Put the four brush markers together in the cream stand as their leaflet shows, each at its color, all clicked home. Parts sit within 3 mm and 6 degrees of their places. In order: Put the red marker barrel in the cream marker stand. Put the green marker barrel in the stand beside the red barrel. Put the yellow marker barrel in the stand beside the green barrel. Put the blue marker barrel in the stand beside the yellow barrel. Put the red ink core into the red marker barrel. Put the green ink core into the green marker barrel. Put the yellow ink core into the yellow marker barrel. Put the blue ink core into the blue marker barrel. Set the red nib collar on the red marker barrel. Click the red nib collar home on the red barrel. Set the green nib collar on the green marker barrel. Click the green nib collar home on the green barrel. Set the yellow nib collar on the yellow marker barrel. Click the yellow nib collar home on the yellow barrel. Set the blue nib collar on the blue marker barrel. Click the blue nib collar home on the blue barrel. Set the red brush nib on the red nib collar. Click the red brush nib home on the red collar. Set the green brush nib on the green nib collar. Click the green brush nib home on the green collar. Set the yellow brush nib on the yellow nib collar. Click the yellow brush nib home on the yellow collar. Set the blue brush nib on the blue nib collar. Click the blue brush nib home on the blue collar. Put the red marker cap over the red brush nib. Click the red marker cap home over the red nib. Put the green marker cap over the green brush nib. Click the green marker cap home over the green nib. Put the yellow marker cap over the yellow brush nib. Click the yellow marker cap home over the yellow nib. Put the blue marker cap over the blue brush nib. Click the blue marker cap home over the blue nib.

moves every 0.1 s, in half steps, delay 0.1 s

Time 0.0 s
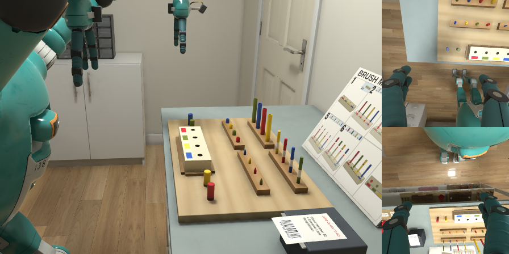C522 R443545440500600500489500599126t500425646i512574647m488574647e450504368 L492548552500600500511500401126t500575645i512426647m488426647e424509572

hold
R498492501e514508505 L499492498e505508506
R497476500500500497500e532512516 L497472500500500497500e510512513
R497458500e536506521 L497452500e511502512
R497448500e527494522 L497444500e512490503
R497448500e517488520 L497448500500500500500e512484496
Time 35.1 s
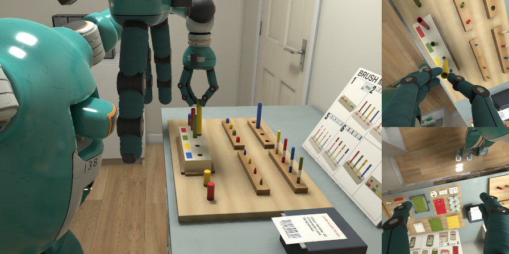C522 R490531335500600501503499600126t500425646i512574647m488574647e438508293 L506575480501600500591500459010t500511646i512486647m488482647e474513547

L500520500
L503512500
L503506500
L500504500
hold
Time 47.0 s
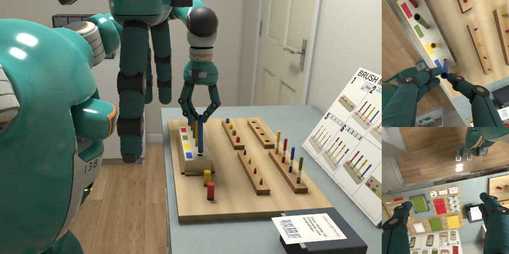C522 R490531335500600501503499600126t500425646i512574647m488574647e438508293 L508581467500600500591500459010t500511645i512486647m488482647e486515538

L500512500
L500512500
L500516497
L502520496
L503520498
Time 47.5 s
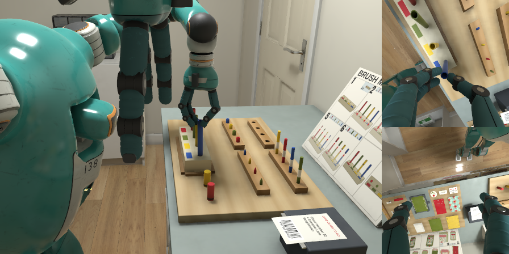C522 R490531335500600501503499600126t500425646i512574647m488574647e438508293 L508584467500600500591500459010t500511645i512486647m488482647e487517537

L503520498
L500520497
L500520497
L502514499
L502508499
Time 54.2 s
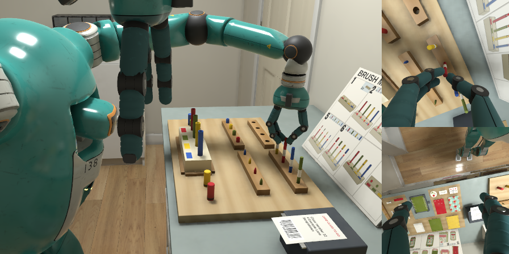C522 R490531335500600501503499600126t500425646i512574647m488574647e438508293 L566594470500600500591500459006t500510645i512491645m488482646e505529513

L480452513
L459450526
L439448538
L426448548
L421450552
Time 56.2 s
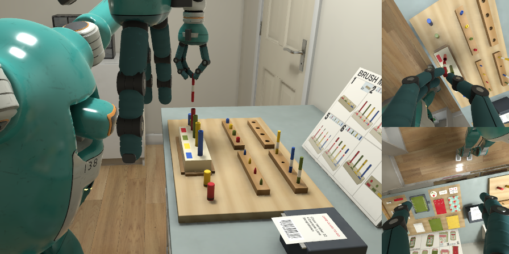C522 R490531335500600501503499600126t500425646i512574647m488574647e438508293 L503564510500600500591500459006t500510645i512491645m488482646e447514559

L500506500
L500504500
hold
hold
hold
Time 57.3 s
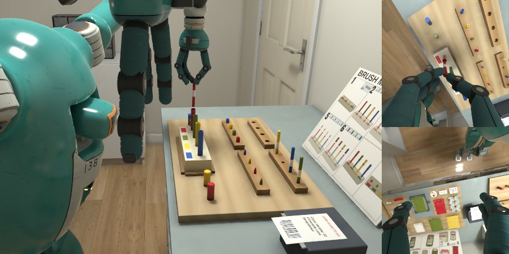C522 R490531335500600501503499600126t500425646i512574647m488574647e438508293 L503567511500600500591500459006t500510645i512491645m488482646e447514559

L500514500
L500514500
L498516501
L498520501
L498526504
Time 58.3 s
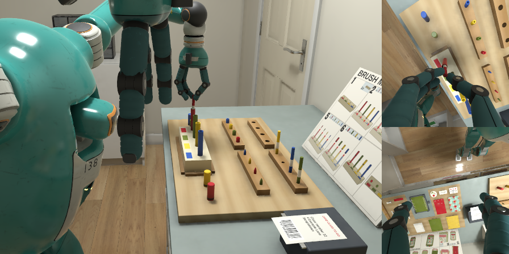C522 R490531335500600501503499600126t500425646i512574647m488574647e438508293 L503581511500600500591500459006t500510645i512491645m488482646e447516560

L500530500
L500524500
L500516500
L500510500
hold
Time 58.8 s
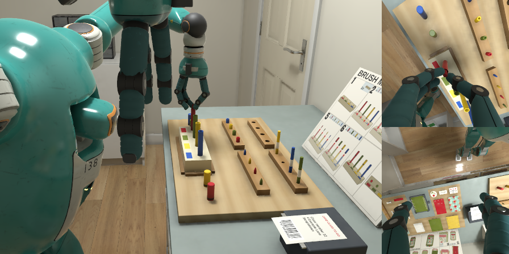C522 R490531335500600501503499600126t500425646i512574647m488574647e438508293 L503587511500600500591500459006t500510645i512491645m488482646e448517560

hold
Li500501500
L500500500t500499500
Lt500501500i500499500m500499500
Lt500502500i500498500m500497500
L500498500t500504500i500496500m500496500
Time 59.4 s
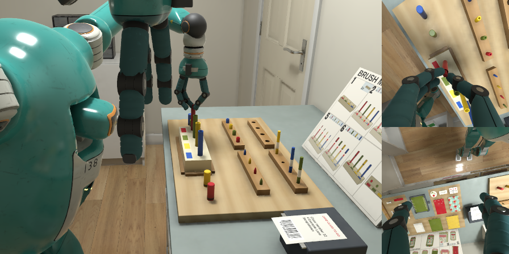C522 R490531335500600501503499600126t500425646i512574647m488574647e438508293 L503587511500600500591500459008t500511646i512490645m488482646e448517560

L500494500t500504500i500496500
L500486500t500507500i500496500m500499500
L502480499i500496501m500502500
L507472492m500504500
L515468484i500497501
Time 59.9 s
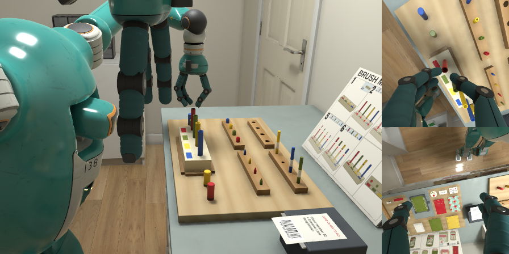C522 R490531335500600501503499600126t500425646i512574647m488574647e438508293 L503583511500600500591500459019t500518646i512485646m488480646e448516560

L532472466e546494485
L550480450e571492474
L564486435
L570492427
L574494425
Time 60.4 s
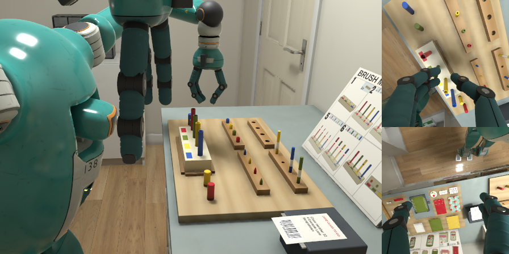C522 R490531335500600500503500600126t500425646i512574647m488574647e438508293 L517577496500600500591500459019t500519646i512483646m488483646e468515552

L572498423
L574500422
L574500422
L575502424e571502424
L575504424
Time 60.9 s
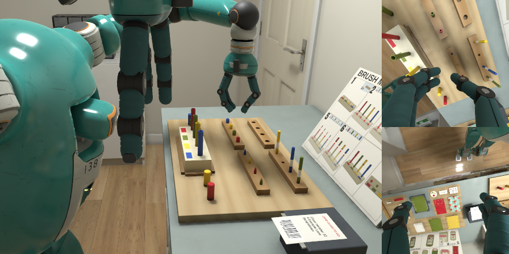C522 R490531335500600500503500600126t500425646i512574647m488574647e438508293 L537577475499600500591501459019t500519646i512483646m488483646e491517533

L574508422
L574510422
L575510424
L572512426
L567516430
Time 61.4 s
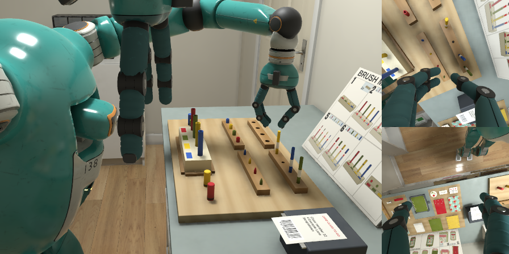C522 R490531335500600500503500600126t500425646i512574647m488574647e438508293 L557580454499600500591501459019t500519646i512483646m488483646e505521507

L560518437
L547524452
L533528468
L521528484
L508526497
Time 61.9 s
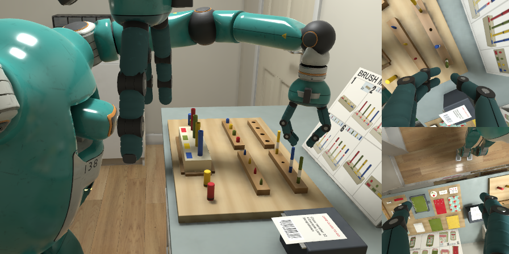C522 R490531335500600500503500600126t500425646i512574647m488574647e438508293 L568586443499600500591501459019t500519646i512483646m488483646e510527488

L501520502
L500514500
hold
L500504500
hold
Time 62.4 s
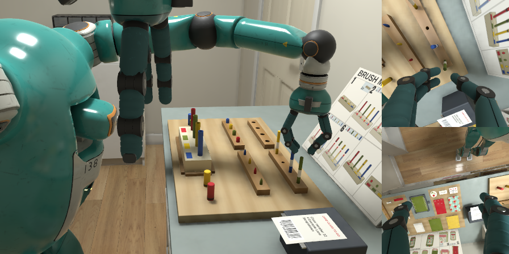C522 R490531335500600501503499600126t500425646i512574647m488574647e438508293 L569590443500600500591500459019t500519646i512483646m488483646e510529489

hold
hold
L499512498t500498499
L499526498t500496499i500502500m500502500
L500532500t500499500i500499500m500499500
L500526500t500498500i500502500m500501500
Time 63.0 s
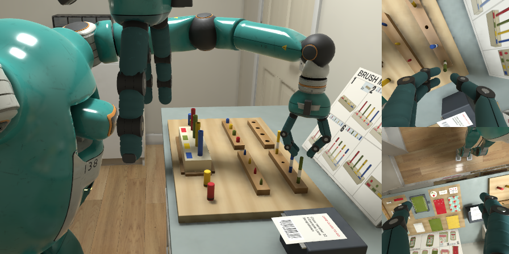C522 R490531335500600501503499600126t500425646i512574647m488574647e438508293 L568593443500600500591500459016t500516645i512483646m488483646e510531489

L500518500m500502500
L500510500m500502500
Lt500498500i500502500m500502500
Lt500499500i500500501m500499500
Lt500498500i500502500m500501500
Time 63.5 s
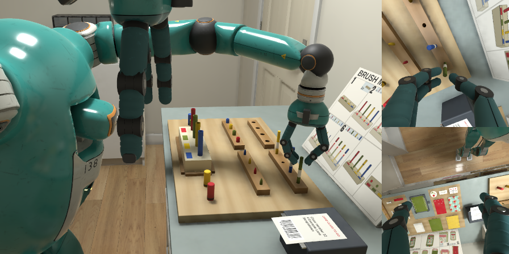C522 R490531335500600501503499600126t500425646i512574647m488574647e438508293 L569597443500600500591500459012t500514645i512486647m488485646e510532489

Lt500501500i500501500
Lt500498500i500501500m500498500
Lt500498500i500503499
hold
Lt500497500i500503499
Li500503499
Lt500497500i500503499
Lt500497499i500503499
Lt500496499i500503499
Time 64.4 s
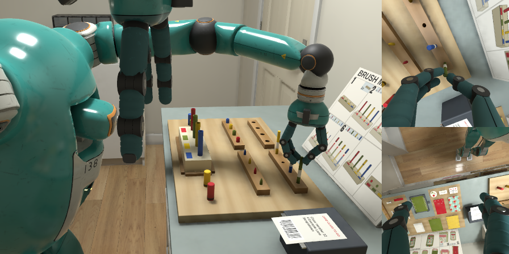C522 R490531335500600501503499600126t500425646i512574647m488574647e438508293 L569597443500600500591500459007t500510645i512490645m488483646e510532489

Li500503499
hold
hold
L500494500
L500484500
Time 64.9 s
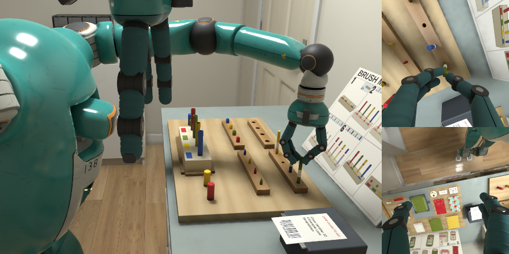C522 R490531335500600501503499600126t500425646i512574647m488574647e438508293 L569596443500600500591500459005t500509645i512490645m488483646e510532489

L500468500
L495458504
L479452516
L461452532
L445452546
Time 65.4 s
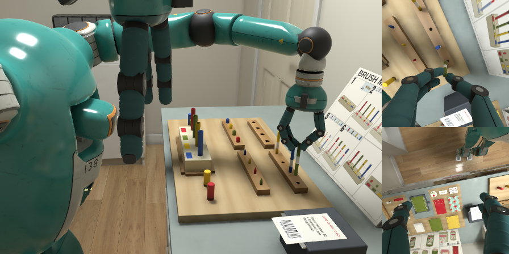C522 R490531335500600501503499600126t500425646i512574647m488574647e438508293 L564585446500600500591500459005t500509645i512490645m488483646e509525496

L434454555e470456590
L429456558
L429458558
L426460558
L427462560
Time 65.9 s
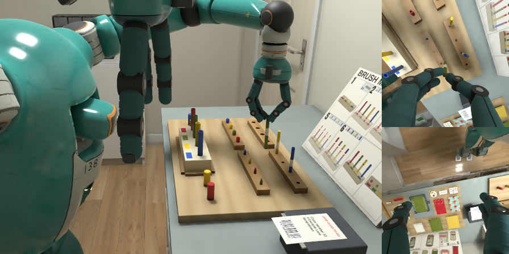C522 R490531335500600501503499600126t500425646i512574647m488574647e438508293 L546574462501600500591499459005t500509645i512490645m488483646e499516520

L426464561
L426466561
L426468561
L426470561
L426470561
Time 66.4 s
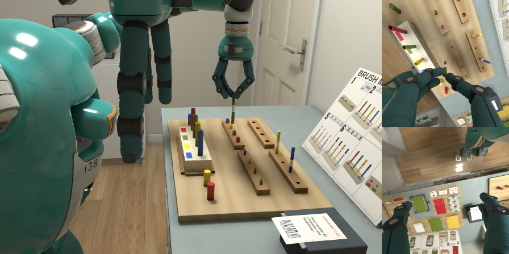C522 R490531335500600501503499600126t500425646i512574647m488574647e438508293 L525565478501600500591499459005t500509645i512490645m488483646e483511539

L426472561
L429478558
L434486555
L445498544
L460510533
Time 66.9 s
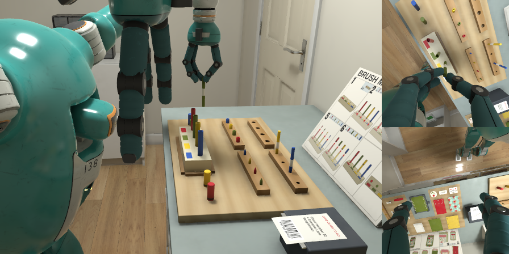C522 R489531335500600501503499600126t500425646i512574647m488574647e438508293 L507560493501600500591499459005t500509645i512490645m488483646e463511553

L480520517
L494524505
L500520500
L502512499
L502506499
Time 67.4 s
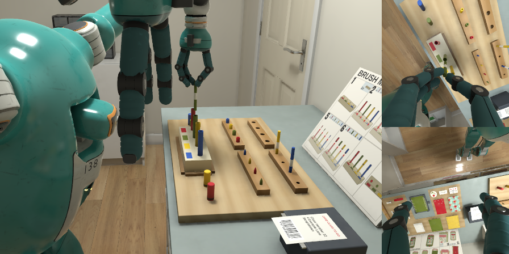C522 R490531335500600501503499600126t500425646i512574647m488574647e438508293 L504565495500600500591500459005t500509645i512490645m488483646e460512555

hold
L500502500
hold
hold
hold
L501502504
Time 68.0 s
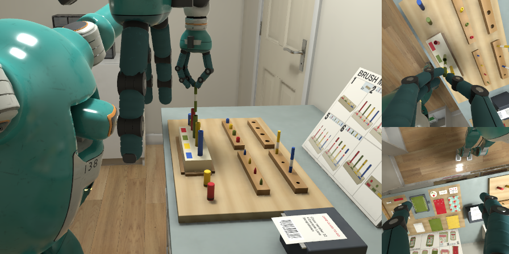C522 R490531335500600501503499600126t500425646i512574647m488574647e438508293 L504565495500600500591500459005t500509645i512490645m488483646e460513555

L500506507
L499508506
L500508503
L498510501
L500512500
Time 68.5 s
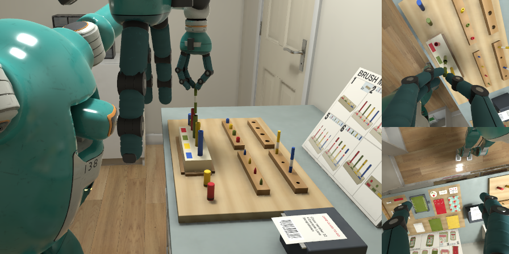C522 R490531335500600501503499600126t500425646i512574647m488574647e438508293 L504567496500600500591500459005t500509645i512490645m488483646e459513555

L500512500
L500512500e496494501
L500516500
L502520499
L502528499
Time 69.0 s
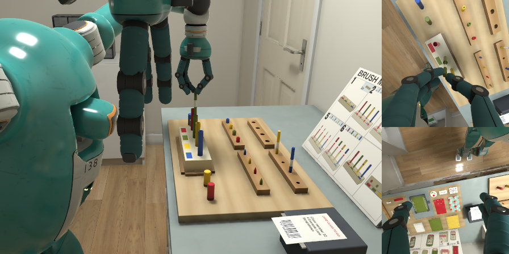C522 R490531335500600501503499600126t500425646i512574647m488574647e438508293 L504571496500600500591500459005t500509645i512490645m488483646e459513555

L502534499
L500536500
L500536500
L500536500
L500536500
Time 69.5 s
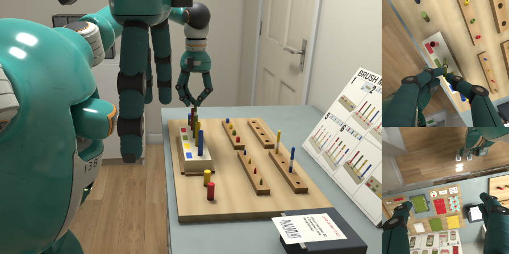C522 R490531335500600501503499600126t500425646i512574647m488574647e438508293 L505581496500600500591500459005t500509645i512490645m488483646e460515556

L500532500
L499526498
L500516500
L500508500
hold
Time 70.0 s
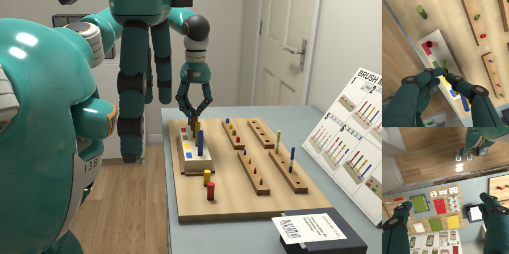C522 R490531335500600501503499600126t500425646i512574647m488574647e438508293 L505587496500600500591500459005t500509645i512490645m488483646e461517556

L500502500
hold
hold
L500498500i500502499
L500496500t500499500i500501500
Lt500501500i500499500m500499500
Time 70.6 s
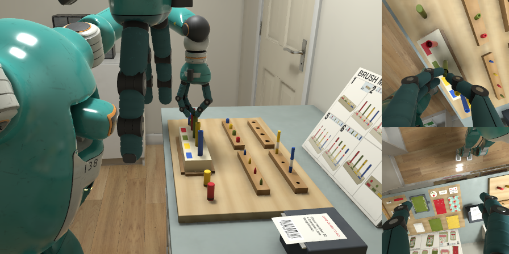C522 R490531335500600501503499600126t500425646i512574647m488574647e438508293 L505587496500600500591500459005t500509645i512490645m488483646e461517556

Lt500502500i500498500m500497500
L500498500t500504500i500496500m500496500
L500494500t500504500i500496500
L500488500t500507500m500500501
L502482499i500497500m500503500
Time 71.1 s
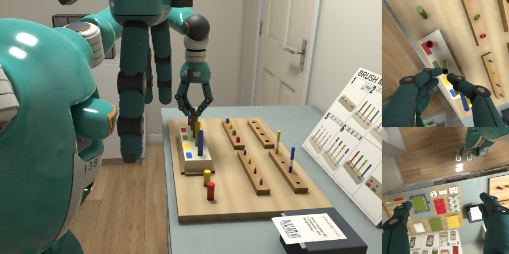C522 R490531335500600501503499600126t500425646i512574647m488574647e438508293 L505586496500600500591500459013t500513645i512486646m488479646e461517556

L509472498t500505500i500498501
L520464497i500498501
L544468492
L568478487m500501500
L580488483e559498466
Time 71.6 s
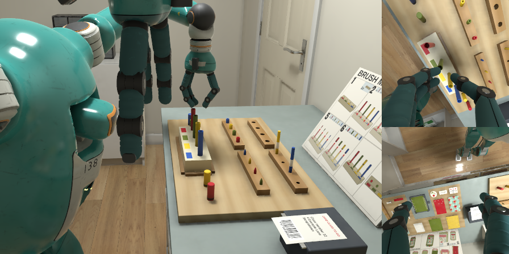C522 R489531335500600500503500600126t500425646i512574647m488574647e438508293 L511578495500600500591500459019t500518645i512483647m488482646e467516552

L584494482e560498463
L584496482
L582500483
L582504483
L582508483
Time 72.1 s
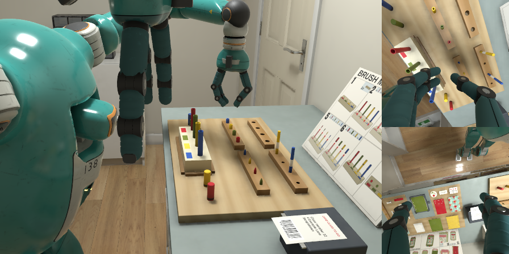C522 R490531335500600500503500600126t500425646i512574647m488574647e438508293 L534577490499600500591501459019t500518645i512483647m488483646e483517541

L582510483
L582512483
L582516483
L578520484e544514442
L563528488
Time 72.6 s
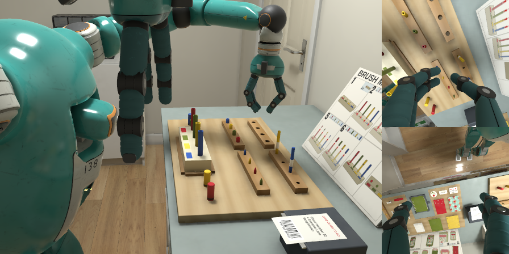C522 R490531335500600500503500600126t500425646i512574647m488574647e438508293 L556581485499600500591501459019t500519645i512483647m488483646e497522526

L544532492
L522534496
L507526500
L501518502
L500512500
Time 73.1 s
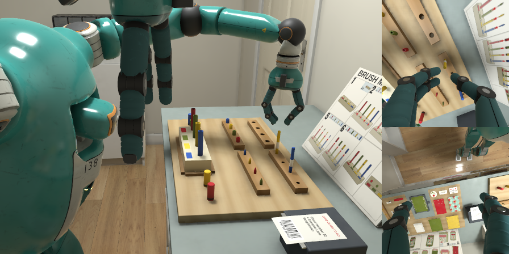C522 R490531335500600500503500600126t500425646i512574647m488574647e438508293 L564588484500600500591500459019t500519645i512483647m488483646e500526522

L500506500
L500504500
hold
hold
hold
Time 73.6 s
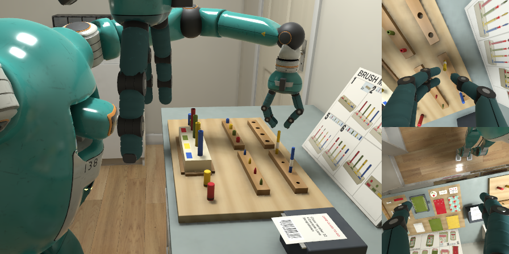C522 R490531335500600501503499600126t500425646i512574647m488574647e438508293 L564590484500600500591500459019t500519645i512483647m488483646e500526522

L499514498i500501500
L499528498t500498499i500503499m500502499
L500532500t500500501i500501500m500501500
L500526500t500498499i500502499m500502499
L500518500t500498500m500501500
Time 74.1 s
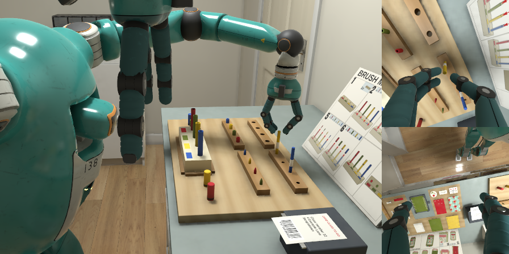C522 R490531335500600501503499600126t500425646i512574647m488574647e438508293 L564595484500600500591500459017t500518645i512484646m488484646e501529522

L500510500t500498500i500501500m500502500
L500504500t500499500m500501500
Lt500499500i500501500
Lt500500501i500500501m500501501
Lt500498500i500501500m500501500
Li500502500m500497500
Lt500498500i500503499m500498500
Lt500498500i500503499
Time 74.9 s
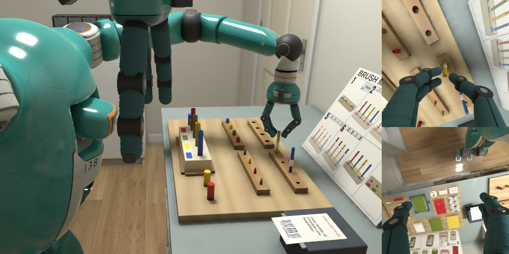C522 R490531335500600501503499600126t500425646i512574647m488574647e438508293 L564597484500600500591500459012t500514645i512487646m488484646e501529522

Lt500498500i500503499m500498501
Lt500497499i500503499
Li500503499m500499500
Lt500497500i500503499
Lt500498500
Lt500498500i500503499
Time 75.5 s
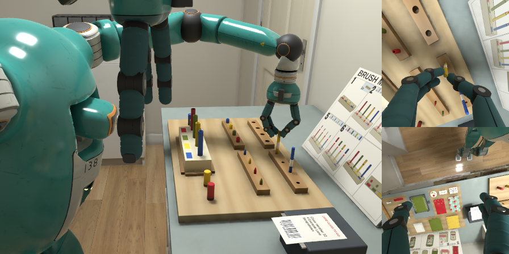C522 R490531335500600501503499600126t500425646i512574647m488574647e438508293 L564597484500600500591500459007t500511645i512490645m488482647e501529522

Lt500497500
hold
hold
Li500503499
hold
L500492500
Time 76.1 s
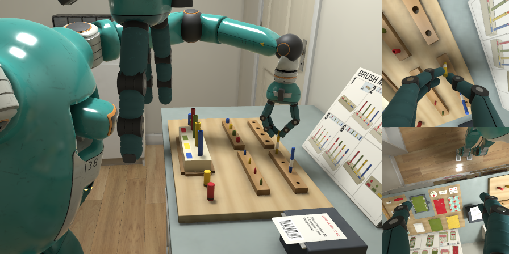C522 R490531335500600501503499600126t500425646i512574647m488574647e438508293 L564597484500600500591500459006t500510645i512491645m488482646e501529522

L500484500
L500470500
L494458499
L477448500
L456444498
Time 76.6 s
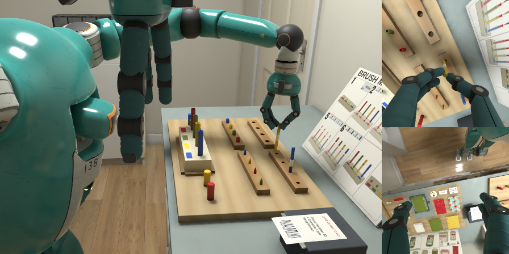C522 R490531335500600501503499600126t500425646i512574647m488574647e438508293 L562588484500600500591500459006t500510645i512491645m488482646e499525523

L436442495
L422444496
L416446495e455460544
L414448495
L411450494
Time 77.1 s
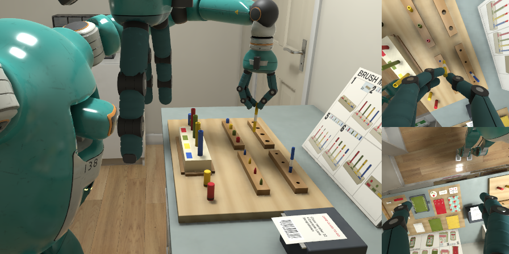C522 R490531335500600501503499600126t500425646i512574647m488574647e438508293 L542573482501600500591499459006t500510645i512491645m488482646e489515535

L409452496
L409458496
L408460494
L412466493
L418474494
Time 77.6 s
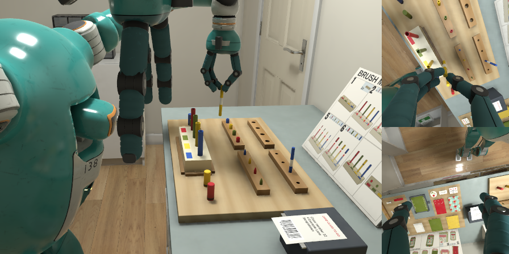C522 R490531335500600501503499600126t500425646i512574647m488574647e438508293 L517561481501600500591499459006t500510645i512491645m488482646e477510543

L432490496
L450506497e477492512
L473518498
L492522499
L500520500
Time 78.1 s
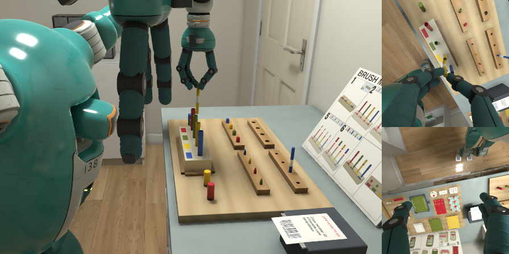C522 R490531335500600501503499600126t500425646i512574647m488574647e438508293 L506563480501600500591500459006t500510645i512491645m488482646e472509547

L500514500
L500508500
hold
hold
hold
L504504499
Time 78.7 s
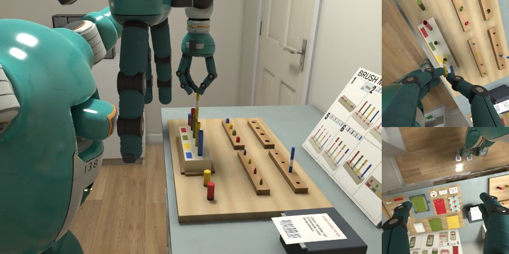C522 R490531335500600501503499600126t500425646i512574647m488574647e438508293 L506565480500600500591500459006t500510645i512491645m488482646e472509547

L506508498
L504508499
L503508500
L503510500
L500512500
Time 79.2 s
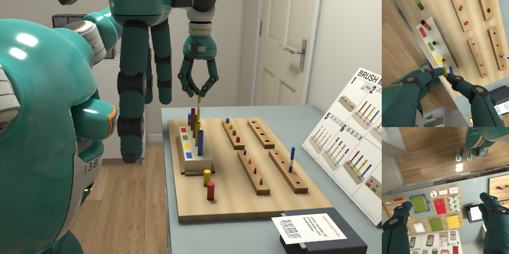C522 R490531335500600501503499600126t500425646i512574647m488574647e438508293 L507567480500600500591500459006t500510645i512491645m488482646e473510546

L500512500
L500514500
L498516501
L497520502
L496528505
